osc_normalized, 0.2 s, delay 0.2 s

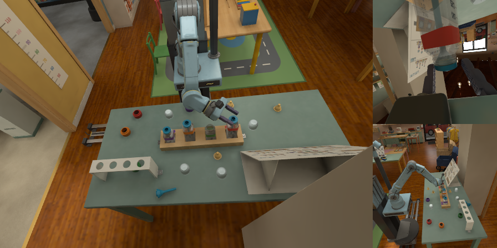R 655 184 160, 47 80 -38, -86 51 -1, 48. Base. Camera 1086 76 806, -56 -10 -82, 2 99 -13

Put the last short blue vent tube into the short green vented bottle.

[-0.033, -0.070, 0.118, -0.173, -0.176, 0.053, -0.34, 0.000, 0.000, 0.000]
